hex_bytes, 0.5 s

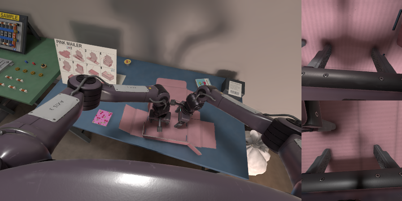R 157 744 346, -26 97 4, 15 0 99, 90. L 50 747 323, 1 100 7, -99 0 16, 84. Base. Head 7 57. Camera 1542, 0 84 54, 100 0 0

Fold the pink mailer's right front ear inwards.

73C54139E6E37A8AF3A618197FF8658008008003C6800801803800800
